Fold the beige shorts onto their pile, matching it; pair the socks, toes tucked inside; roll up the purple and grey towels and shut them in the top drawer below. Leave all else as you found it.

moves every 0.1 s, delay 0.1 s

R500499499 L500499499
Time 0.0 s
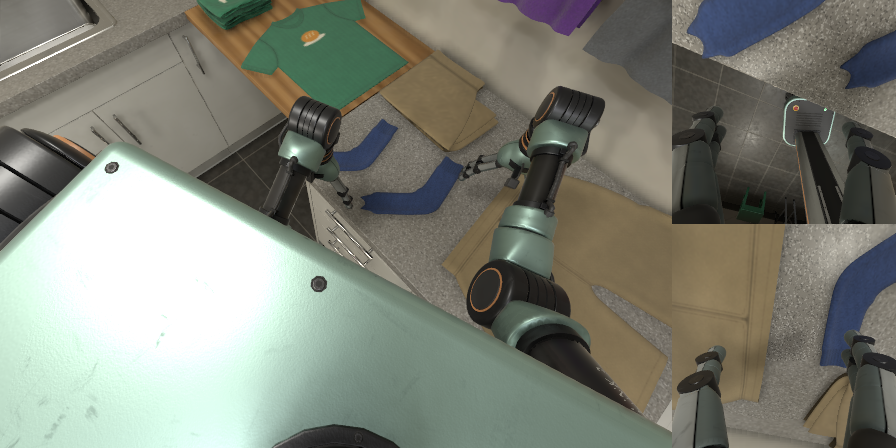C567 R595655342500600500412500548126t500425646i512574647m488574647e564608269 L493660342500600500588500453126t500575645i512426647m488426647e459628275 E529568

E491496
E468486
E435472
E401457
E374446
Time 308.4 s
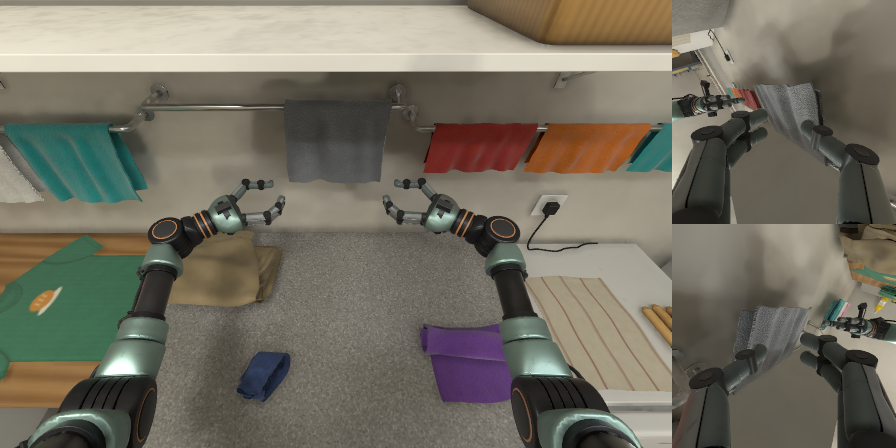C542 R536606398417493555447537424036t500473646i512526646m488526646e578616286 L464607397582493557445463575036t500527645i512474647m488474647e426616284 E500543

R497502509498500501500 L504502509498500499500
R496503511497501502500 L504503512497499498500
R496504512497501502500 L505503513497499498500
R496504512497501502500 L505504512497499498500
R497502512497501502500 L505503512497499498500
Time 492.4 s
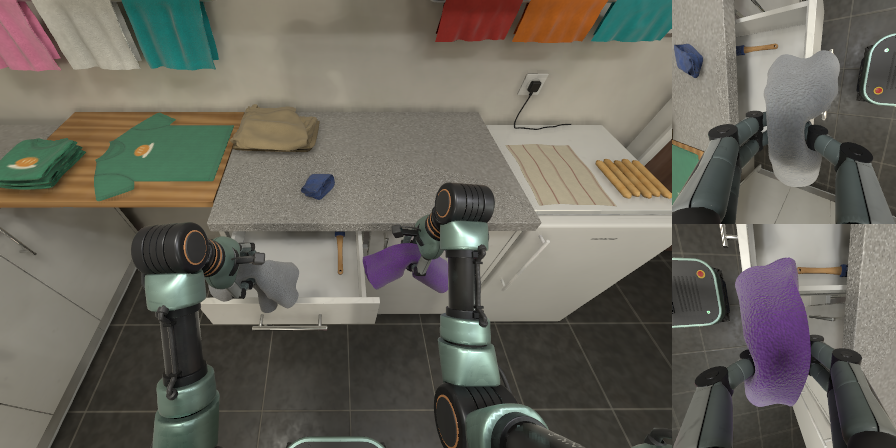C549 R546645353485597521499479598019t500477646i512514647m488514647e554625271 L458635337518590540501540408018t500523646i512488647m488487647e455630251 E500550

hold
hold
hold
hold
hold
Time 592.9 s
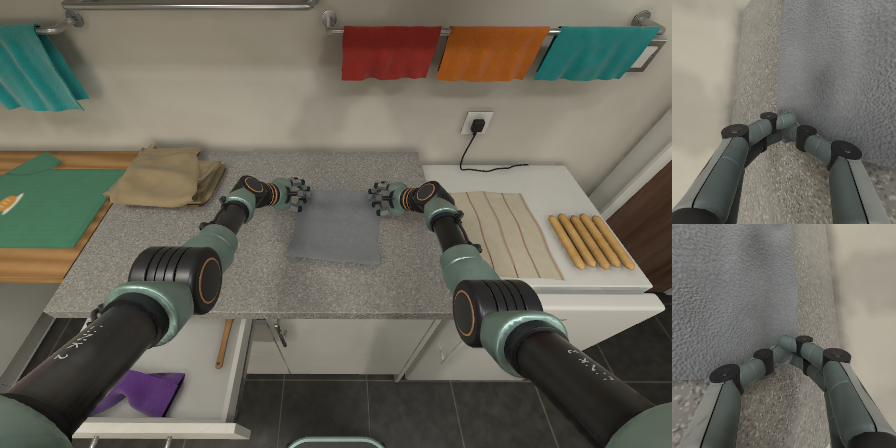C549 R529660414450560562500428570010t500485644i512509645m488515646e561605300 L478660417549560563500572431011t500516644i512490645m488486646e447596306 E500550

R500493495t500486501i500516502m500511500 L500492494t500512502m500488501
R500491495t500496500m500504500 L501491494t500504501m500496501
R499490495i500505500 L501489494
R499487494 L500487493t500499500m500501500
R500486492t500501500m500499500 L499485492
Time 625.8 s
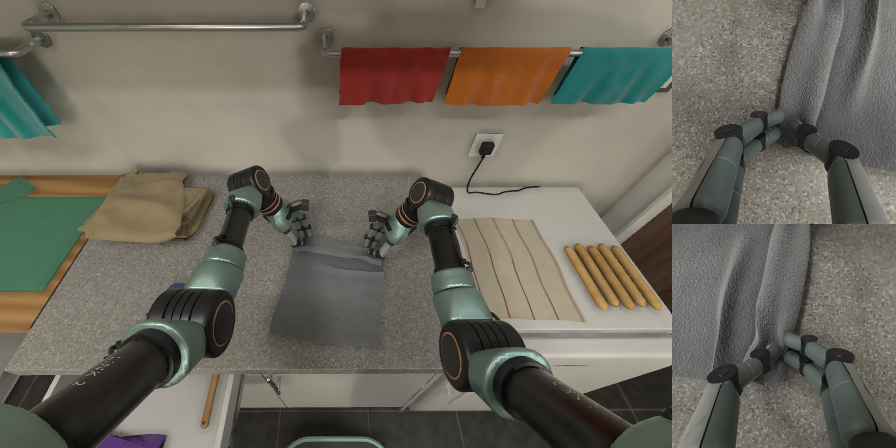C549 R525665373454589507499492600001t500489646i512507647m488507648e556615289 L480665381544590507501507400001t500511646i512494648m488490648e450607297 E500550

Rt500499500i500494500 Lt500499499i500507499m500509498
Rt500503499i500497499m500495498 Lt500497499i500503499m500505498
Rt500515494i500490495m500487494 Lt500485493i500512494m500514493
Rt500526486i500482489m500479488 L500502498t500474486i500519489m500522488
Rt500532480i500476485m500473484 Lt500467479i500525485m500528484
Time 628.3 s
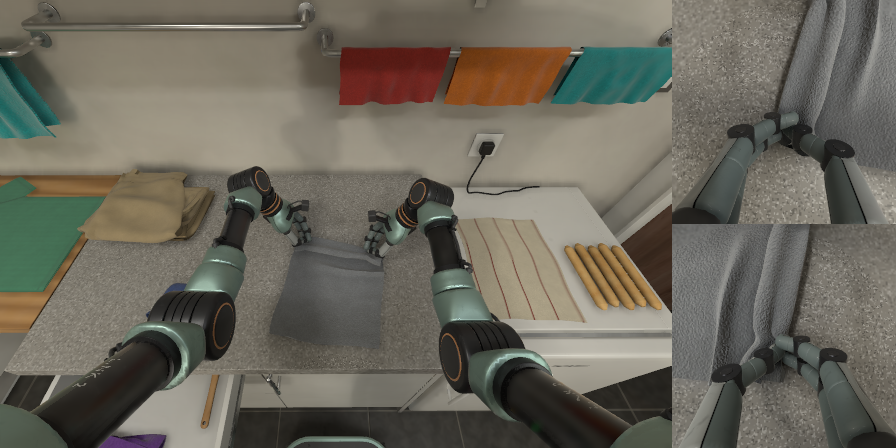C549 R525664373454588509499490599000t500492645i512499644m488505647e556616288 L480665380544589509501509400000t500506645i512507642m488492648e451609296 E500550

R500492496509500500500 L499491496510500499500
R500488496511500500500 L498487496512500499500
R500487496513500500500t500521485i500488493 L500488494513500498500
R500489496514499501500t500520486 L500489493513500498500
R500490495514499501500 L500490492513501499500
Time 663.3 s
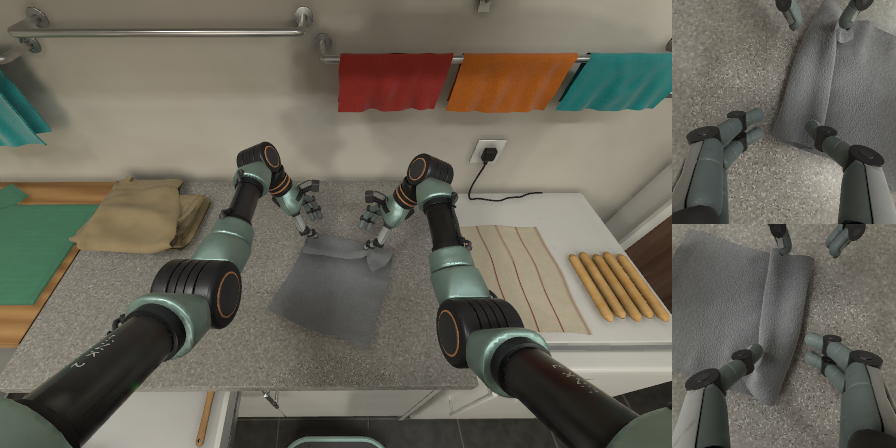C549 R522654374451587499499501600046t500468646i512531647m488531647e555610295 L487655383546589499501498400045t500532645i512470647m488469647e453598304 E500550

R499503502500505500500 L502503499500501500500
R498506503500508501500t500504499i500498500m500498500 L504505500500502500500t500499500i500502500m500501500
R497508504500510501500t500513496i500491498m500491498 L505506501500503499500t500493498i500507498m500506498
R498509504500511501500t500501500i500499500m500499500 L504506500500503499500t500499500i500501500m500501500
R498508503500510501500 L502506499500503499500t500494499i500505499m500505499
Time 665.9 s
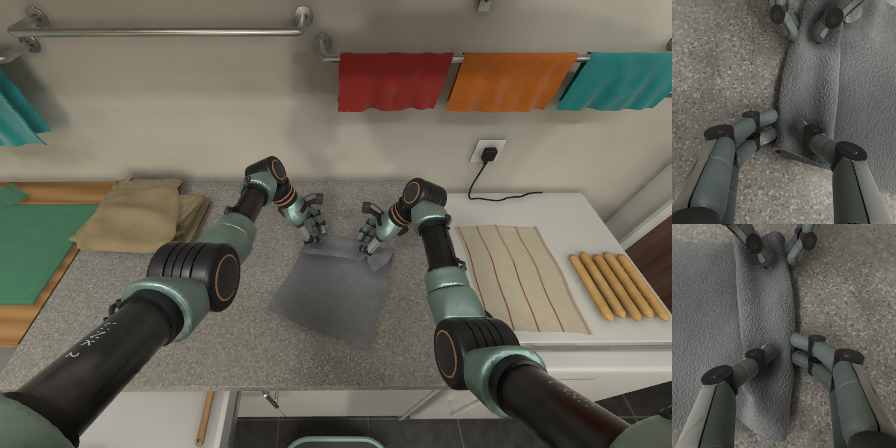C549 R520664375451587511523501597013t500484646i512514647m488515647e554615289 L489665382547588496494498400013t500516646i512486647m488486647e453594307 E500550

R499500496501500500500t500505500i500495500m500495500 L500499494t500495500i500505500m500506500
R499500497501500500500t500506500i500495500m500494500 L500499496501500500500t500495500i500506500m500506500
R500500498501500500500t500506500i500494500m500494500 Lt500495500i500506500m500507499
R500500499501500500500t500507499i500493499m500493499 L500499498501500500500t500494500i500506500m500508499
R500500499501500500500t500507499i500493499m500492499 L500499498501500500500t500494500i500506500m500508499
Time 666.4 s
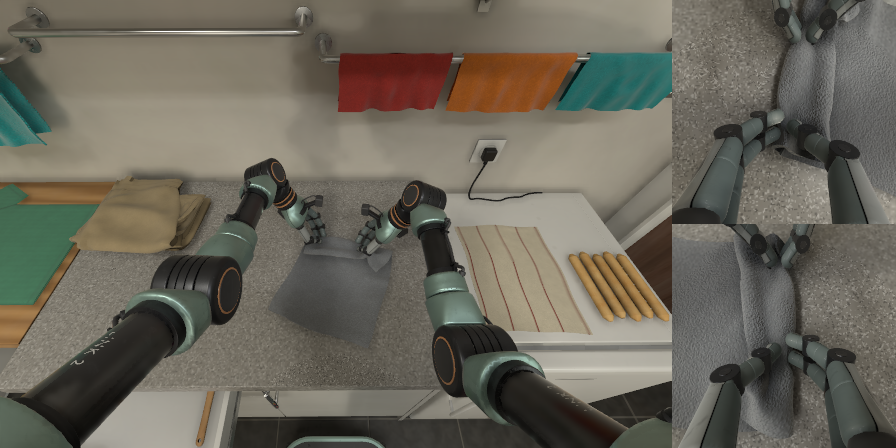C549 R520664374451586512523499597002t500490647i512508647m488511648e553616287 L489665381547588497494499400001t500510646i512493647m488491648e454597305 E500550

Rt500507499i500493499m500492498 Lt500494499i500507499m500508499
Rt500502499m500497499 Lt500493499m500508498
Rt500514493i500490495m500487494 Lt500486493i500510495m500513494
Rt500526485i500481490m500478489 Lt500475485i500518490m500522488
Rt500533478i500475485m500471484 Lt500467478i500524485m500530483
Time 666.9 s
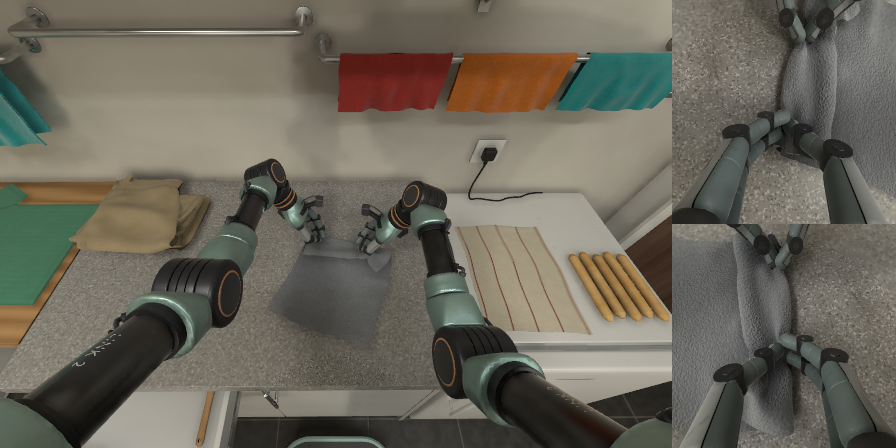C549 R520664374451586513523498597000t500493646i512503647m488508647e553616287 L489665381547588497494500400000t500506646i512502645m488492648e454598304 E500550

Lt500469479i500520487
Ri500481488 Lt500471480i500515490m500529484
Rt500529480 Li500514491
R500499498501500499500t500528481 L499498498502500499500
R500497498504500499500 L499497498504500499500
R499495497507500498500 L499495497507501498500
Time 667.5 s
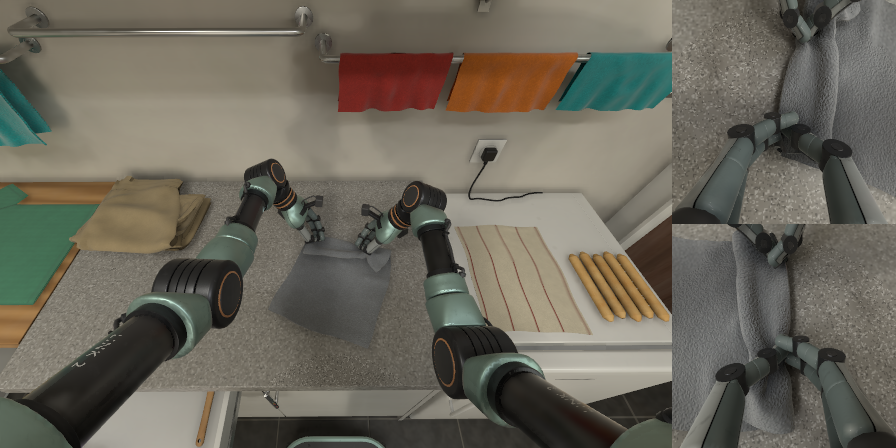C549 R520664374452587514523497597000t500496645i512499645m488508647e553617286 L489664381547588498494501400000t500504645i512507643m488493648e454600302 E500550

R499492496510500498500 L500492497511502498500
R499490497512499498500 L500490496513502497500
R500490497512499499500 L500489496513501497500
R500490498511498500500 L499490496513501497500
R500492498512497501500 L500492497513501497500
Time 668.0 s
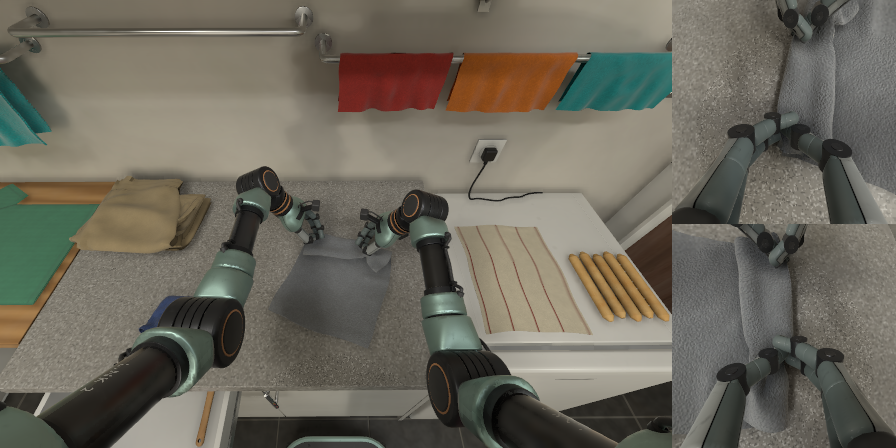C549 R520660374454584529522479595000t500497644i512496643m488508647e550622277 L489660380551585515492522403000t500504645i512507643m488493648e454612291 E500550

R500494498512496501500 L500494497513501498500
R500495498512496502500 L499494497513501498500
R500493498513496502500 L499494497513501498500
R500494497514496502500 L499494497514501498500
R500494497514497501500 L500494496514501498500
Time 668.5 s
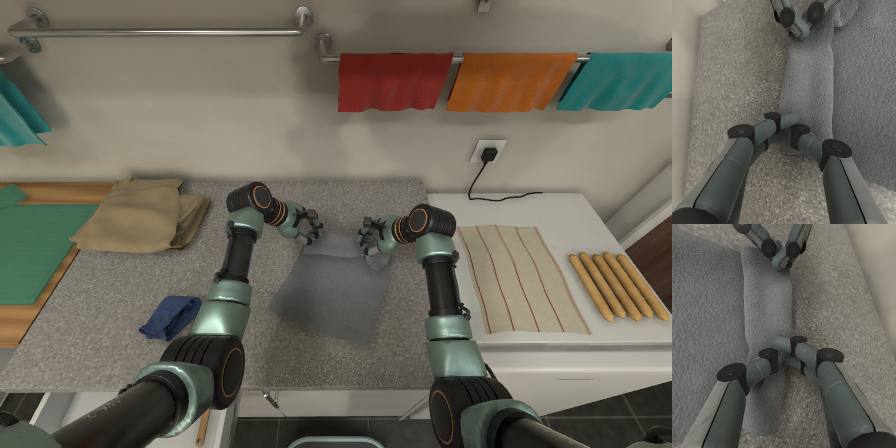C549 R519657373449574543516459590000t500498644i512496643m488508647e552626268 L489657380554577533491544411000t500504645i512507643m488493648e454620280 E500550

R500495498514498501500m500473485 L500495496513501498500
R500495498515498501500 L500496497513501498500
R500496498515498500500 L499496497513501498500t500472481
R500497498515498499500 L499496497514501498500
R500497498514498499500 L499497497514500498500
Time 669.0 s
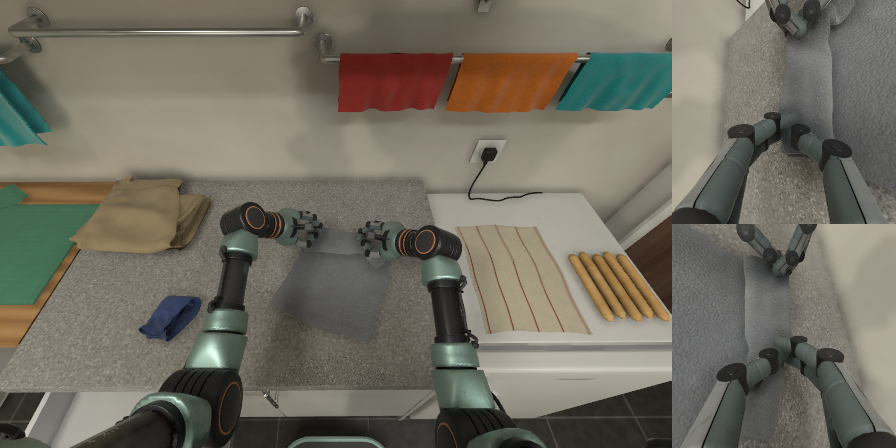C549 R519655373446561559513437577000t500498644i512496643m488508647e552628259 L489655379557566549492564424000t500504645i512507643m488493648e454625270 E500550

R500498498514498499500 L499498496513500498500
R500498498514498499500 L500498496513500498500
R500498498515499498500i500484490 L500498497514500498500
R500498498515499498500 L499498497514501498500
R499498497514499498500 L499499497513501498500
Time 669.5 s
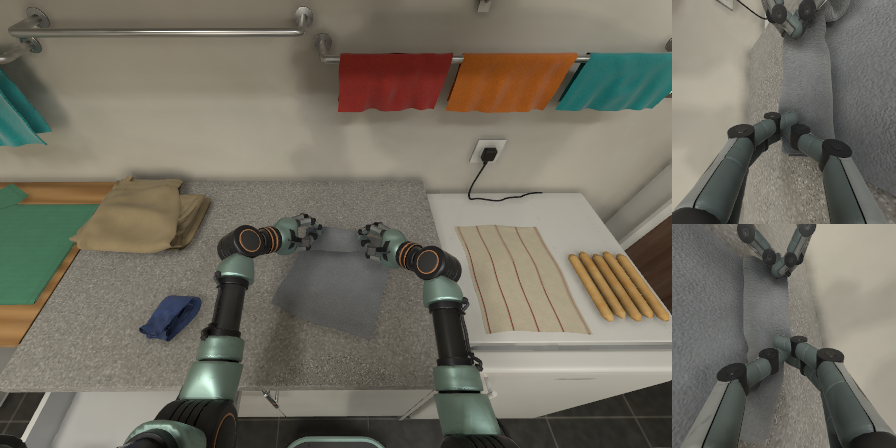C549 R519654373445545571509419558000t500498644i512496643m488508647e552630251 L489654378559550563493581442000t500504644i512507643m488493648e453628261 E500550

R499499497514499498500 L500499497513500498500
R499499498514500499500 L500500496513500498500
R500501498515500499500 L499500496514501498500
R500501497515500498500 L499501496514501498500
R499502497514500497500 L499502495514501498500
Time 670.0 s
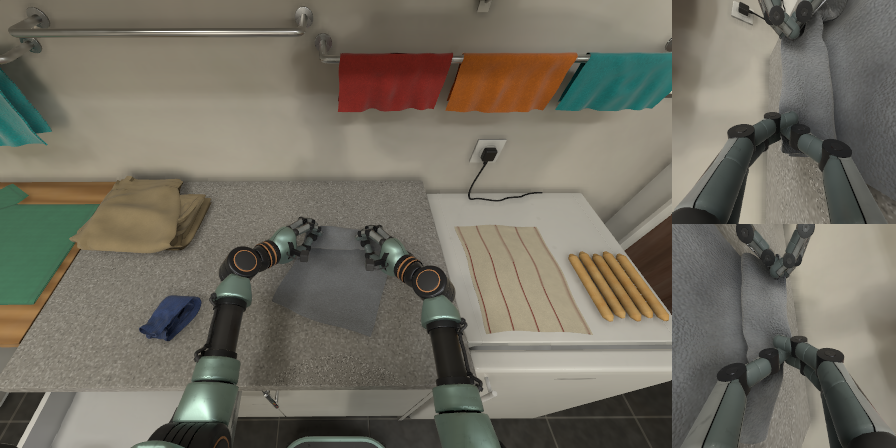C549 R519653373446527579506407536000t500498643i512496643m488508647e552630247 L488653377562532572495593463000t500504644i512507643m488493648e452629255 E500550

R499502497513501498500 L499503495512501498500
R500502497510501499500 L499502496510501498500
R500501497507500499500 L500501498507500499500
hold
hold
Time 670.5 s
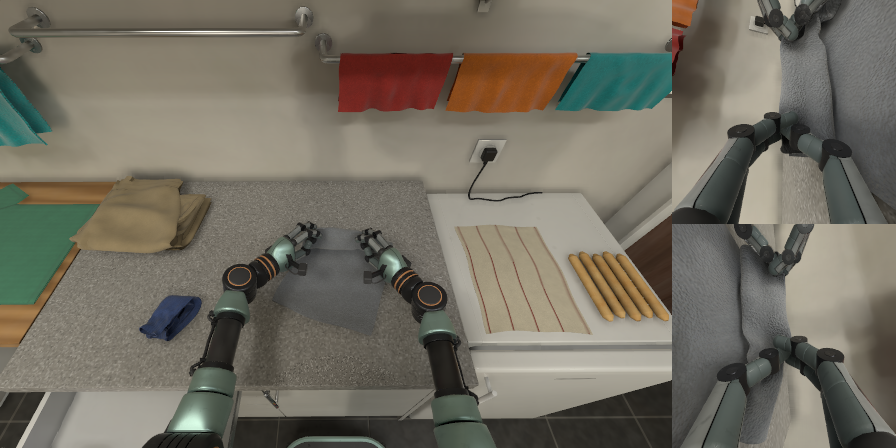C549 R519654372447514583504402519000t500498643i512496643m488507647e553630245 L488655376563517576498598480000t500503644i512507643m488493648e451630254 E500550

hold
hold
R500499497 L499499497499501500500
R500499495499500500500 L499499494
R499500492498499500500 L499499492498501500500
R498500491497499501500 L499500491498501500500
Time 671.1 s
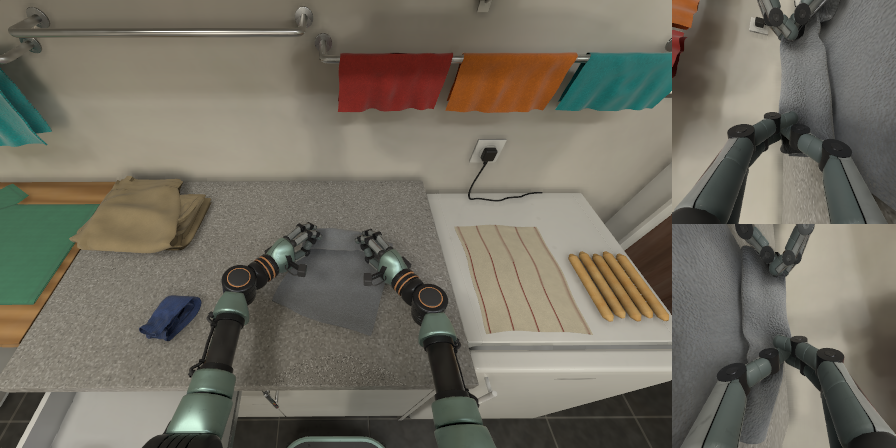C549 R519654371447515583504402520000t500498643i512496643m488507647e552630243 L488655375564518575497598478000t500503644i512507643m488493648e450630252 E500550

R499501490497498501500 L499500490497501500500
R499501491497498501500 L499501490497501501500
R499502491495498501500 L499502491495500501500
R499501491493499501500 L499502491493500501500
R499502491492499501500 L499502491492500501500
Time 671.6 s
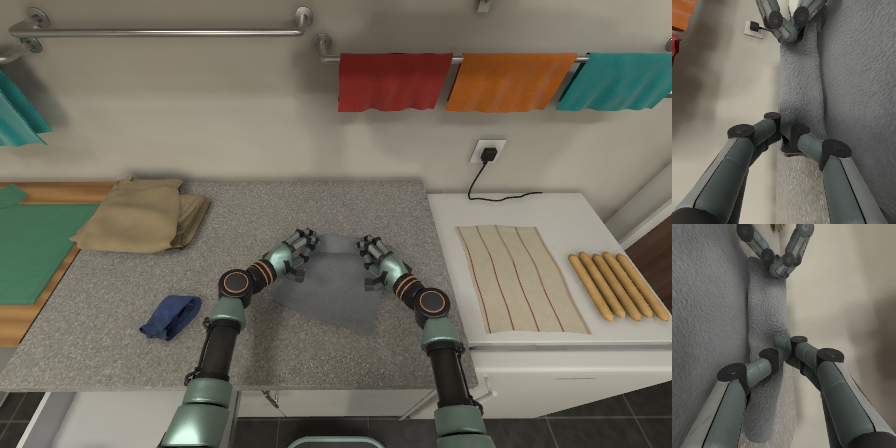C549 R518656366444520580505404527000t500498643i512496643m488507647e553631240 L487656371564524573496596471000t500503644i512507643m488493648e450630249 E500550

R499502491491499501500 L499502491492500501500
R499503492491499501500 L499503492492500501500
R499504492491499502500 L499503492491500501500
R499504492490499502500 L499504492490500501500
R500503493490499501500 L499504493490500502500
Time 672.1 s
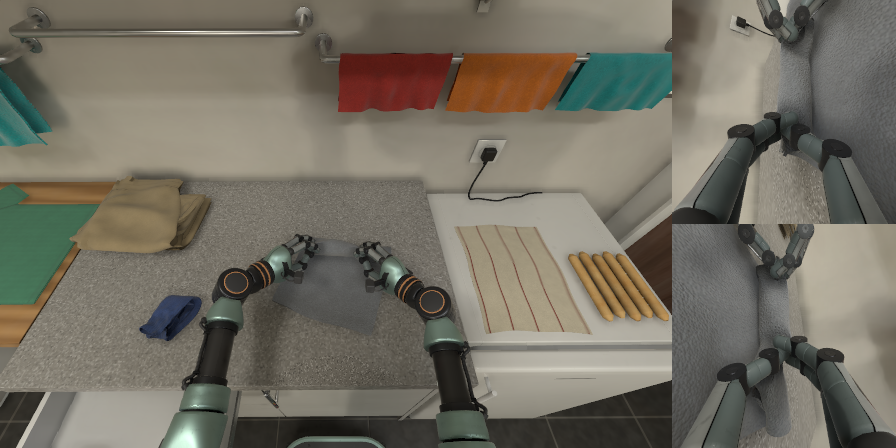C549 R518658362442532575506410543000t500499643i512496643m488507647e552630239 L487658366564536568495590457000t500503644i512507643m488493648e450631247 E500550

R500504493489499501500 L499503494490500502500
R499504493489499501500 L499502494490501501500
R499503494489500501500 L500503494489501501500
R499503495489500501500 L500504495490500502500
R500503496491500501500t500525483 L500503496492500502500
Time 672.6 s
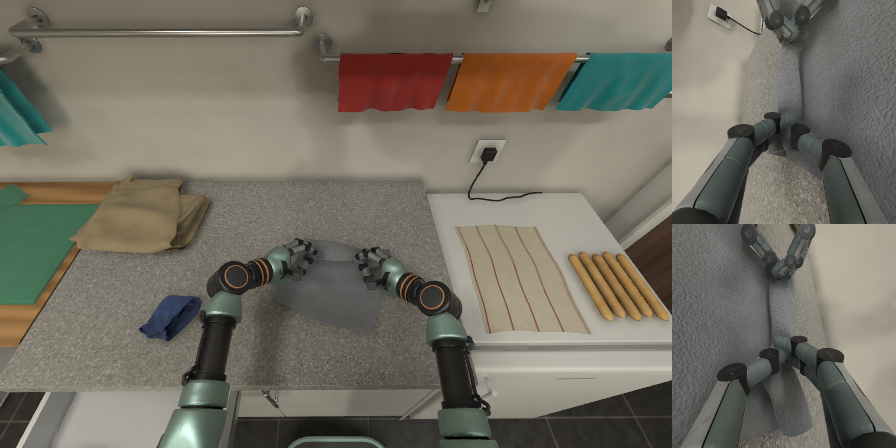C549 R517661359441545567507420560000t500499643i512496643m488507647e552631241 L486661363563550560492580441000t500503644i512507643m488493648e451630249 E500550

R500502497494500501500 L500502496494500501500
hold
hold
hold
R500497498
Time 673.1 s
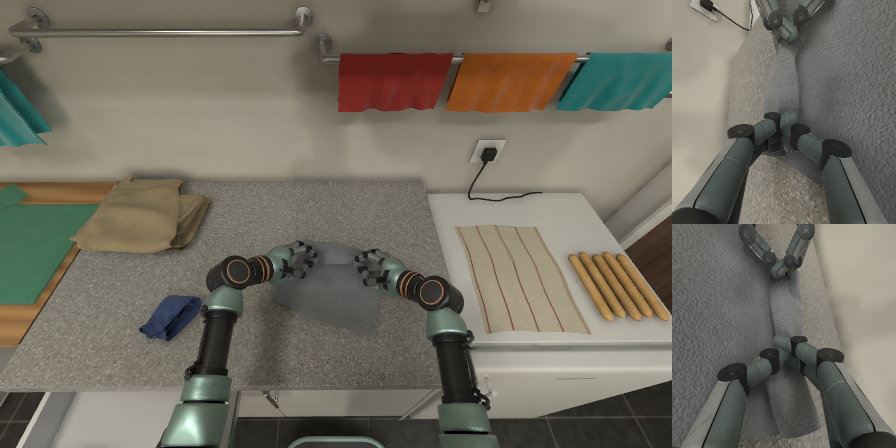C549 R517662358440549564508425565000t500499643i512496643m488508647e553631241 L486662362562555556492576435000t500503644i512507643m488493648e451630250 E500550

R500496497
R500494496501500501500
R500494496
R500494496501500501500
R500496495501500502500
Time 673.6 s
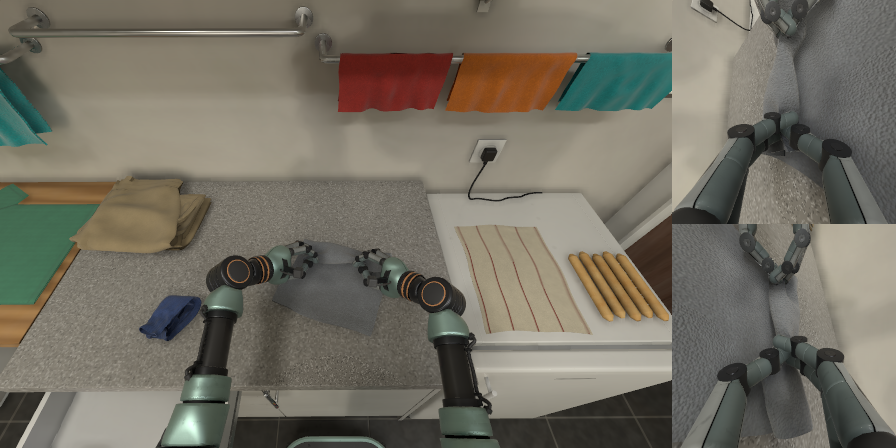C549 R517659357440548564509424565000t500499643i512496643m488507647e552631240 L486662362562555556492576435000t500503644i512507643m488493648e451630250 E500550

R499498493
R499499491500500502500
R498499491500500503500
R498499491499500503500
R498501491497500503500
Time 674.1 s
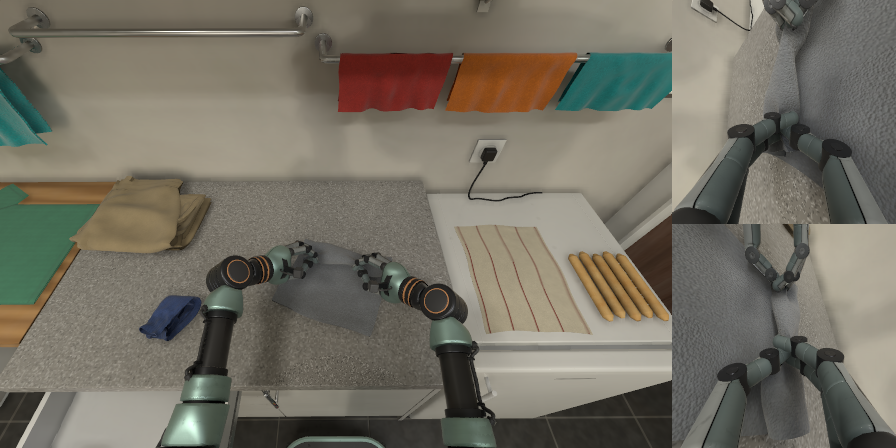C549 R516659353437545564513425565000t500499643i512496643m488507647e553630236 L486662362562555556492576435000t500503644i512507643m488493648e451630250 E500550

R498502492495500504500
R498503494495500503500
R499502496496501502500
hold
hold
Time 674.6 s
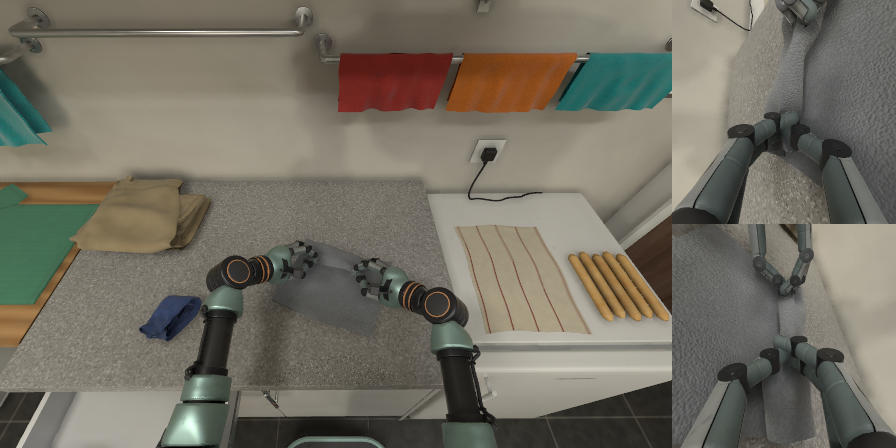C549 R516660351436547561516430570000t500499643i512496643m488507647e553630235 L486662362562555556492576435000t500503644i512507643m488493648e451630250 E500550

hold
R500498498496499500500t500520486i500488492m500477487 L500498498496500501500t500477484i500510493m500525486
R500497497492499500500t500501496i500506499m500495495 L500496498493500501500t500496494i500492500m500506494
R500496498490499500500t500480502i500525503m500515499 L500495498491500501500t500519500i500476503m500485498
R499497497490499501500t500473503i500530504m500523500 L500497497490501502500t500526502i500470504m500478499
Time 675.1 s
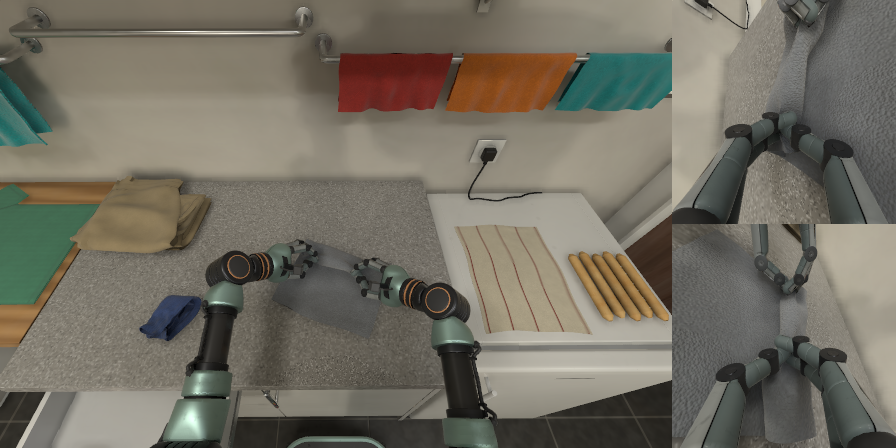C549 R516660350435553555515438577004t500490643i512508644m488514646e553630238 L486661361561561550491569428001t500511643i512497642m488486646e451630252 E500550

R499497497490499501500t500470504i500526504m500524500 L500497497491501502500t500530503m500476500
R499496496489500500500t500483501i500516501m500513500 L499497496491501502500t500516501i500479502m500486500
R500497496489500500500t500493500 L499497496491500502500t500506500m500495500
R499497496490500500500t500499500m500499500 L499497496491500502500
R499498496490499500500m500499500 L500498496490500502500t500499500
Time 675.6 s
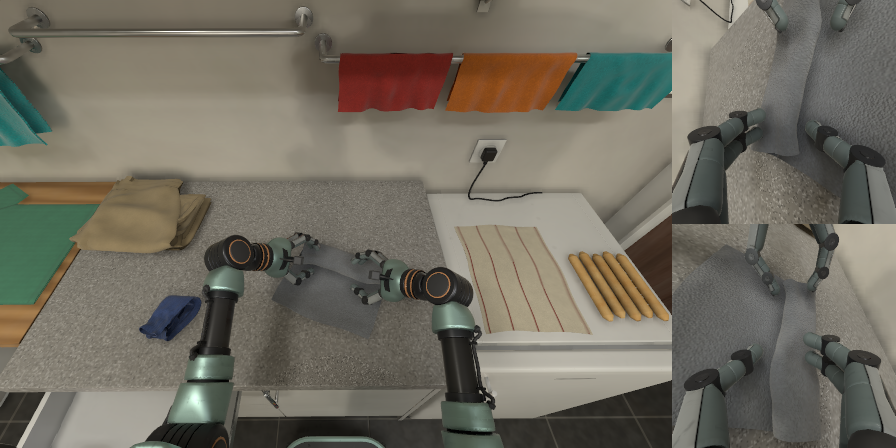C549 R515659348435561545515452587046t500468646i512530647m488531646e553631242 L486660360560570540488557419046t500533645i512470646m488469646e452629257 E500550

R499498496490499501500 L500498496490501501500
R500499496489500501500 L500498496491501501500
R500499495489500500500 L499499496491501502500
R499499495490500500500 L499499495491500502500
R499500495490500500500 L499499495491500502500
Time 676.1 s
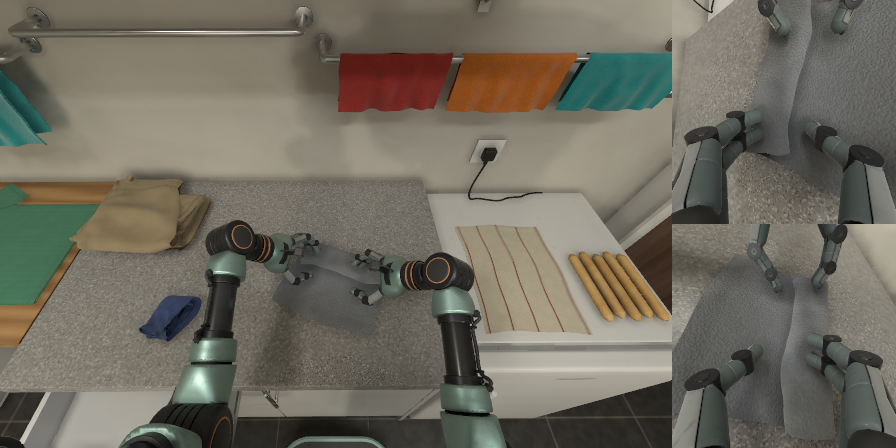C549 R515659346434568533515470594045t500468646i512531647m488530646e553630248 L486660358558577527486542410045t500532645i512469646m488469646e452627263 E500550

R499500496489500500500 L499500495491501502500
R499500496489500500500 L500499496491501502500
R499501497489501500500 L500500497491500502500
R499501498490501499500 L500501498491500501500
hold
